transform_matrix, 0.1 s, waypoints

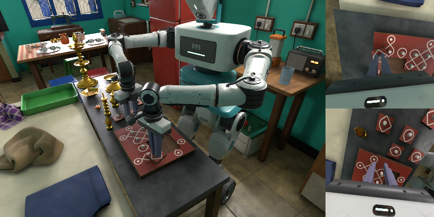R 459 -128 71, 0 1 -100, -100 2 0, 30. L 533 118 72, 0 1 -100, 2 -100 -1, 12. Base. Camera 885 551 634, -57 -62 -55, -71 70 -5
right matrix: -0.020 -1.000 0.003 0.459 -1.000 0.020 0.008 -0.128 -0.008 -0.003 -1.000 0.071; gripper: 0.030
left matrix: 1.000 0.015 0.002 0.533 0.015 -1.000 0.007 0.118 0.002 -0.007 -1.000 0.072; gripper: 0.012
base: 0.000 0.000 0.000

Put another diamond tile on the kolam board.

right matrix: -0.021 -1.000 0.001 0.461 -1.000 0.021 0.000 -0.255 0.000 -0.001 -1.000 0.071
left matrix: 0.957 -0.291 0.002 0.470 -0.291 -0.957 0.005 0.037 0.001 -0.005 -1.000 0.060; gripper: 0.009
